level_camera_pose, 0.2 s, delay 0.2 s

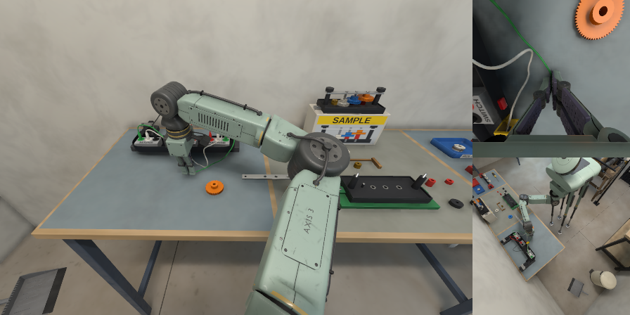R -156 421 479, 1 100 10, -12 10 -99, 2. Base. Head 0 38. Camera 442, 0 61 79, 100 0 0
R461605370501600510488510401002 B500500500 E500500

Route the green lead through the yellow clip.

R467602367516589543473546416000
